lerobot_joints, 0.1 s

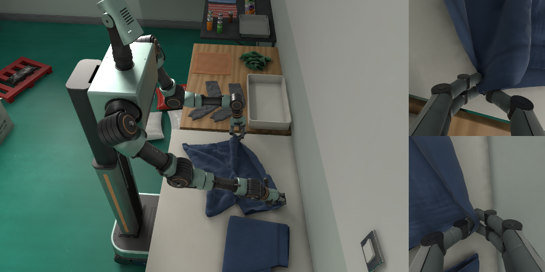R joints 30 -5 45 13 -33 -10, 713 -144 61, 67 20 -72, 74 -5 67, 0, tips 0 -9 145, 12 2 147, -12 2 146. L joints 13 8 78 18 -82 6, 522 263 42, 15 -16 -98, -98 -15 -12, 0, tips 0 11 146, 12 -1 147, -12 -3 146. Torso joints 832. Base. Camera 392 -906 1336, -4 67 -74, 100 7 1
{"right_j1.pos": 30.4, "right_j2.pos": -4.7, "right_j3.pos": 44.6, "right_j4.pos": 13.4, "right_j5.pos": -32.8, "right_j6.pos": -9.6, "right_grip.pos": 0, "right_thumb_x.pos": 0.0, "right_thumb_y.pos": -9.1, "right_thumb_z.pos": 144.5, "right_index_x.pos": 11.5, "right_index_y.pos": 1.8, "right_index_z.pos": 147.2, "right_middle_x.pos": -11.5, "right_middle_y.pos": 1.7, "right_middle_z.pos": 145.9, "left_j1.pos": 12.7, "left_j2.pos": 8.5, "left_j3.pos": 77.8, "left_j4.pos": 17.6, "left_j5.pos": -82.3, "left_j6.pos": 5.5, "left_grip.pos": 0, "left_thumb_x.pos": 0.0, "left_thumb_y.pos": 10.7, "left_thumb_z.pos": 145.5, "left_index_x.pos": 11.5, "left_index_y.pos": -0.9, "left_index_z.pos": 146.5, "left_middle_x.pos": -11.5, "left_middle_y.pos": -2.8, "left_middle_z.pos": 145.9, "t1.pos": 831.7, "forward.pos": 0.0, "left.pos": 0.0, "turn_left.pos": 0.0}

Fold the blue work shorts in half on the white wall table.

{"right_j1.pos": 33.0, "right_j2.pos": -4.9, "right_j3.pos": 37.5, "right_j4.pos": 15.2, "right_j5.pos": -27.6, "right_j6.pos": -11.6, "right_grip.pos": 0, "right_thumb_x.pos": 0.0, "right_thumb_y.pos": 19.6, "right_thumb_z.pos": 126.0, "right_index_x.pos": 11.5, "right_index_y.pos": -24.2, "right_index_z.pos": 131.7, "right_middle_x.pos": -11.5, "right_middle_y.pos": -20.1, "right_middle_z.pos": 132.9, "left_j1.pos": 13.6, "left_j2.pos": 8.9, "left_j3.pos": 75.4, "left_j4.pos": 18.0, "left_j5.pos": -80.8, "left_j6.pos": 4.8, "left_grip.pos": 0, "left_thumb_x.pos": 0.0, "left_thumb_y.pos": -20.7, "left_thumb_z.pos": 126.1, "left_index_x.pos": 11.5, "left_index_y.pos": 22.9, "left_index_z.pos": 132.1, "left_middle_x.pos": -11.5, "left_middle_y.pos": 19.5, "left_middle_z.pos": 132.8, "t1.pos": 831.7, "forward.pos": -0.2, "left.pos": 0.1, "turn_left.pos": 0.0}
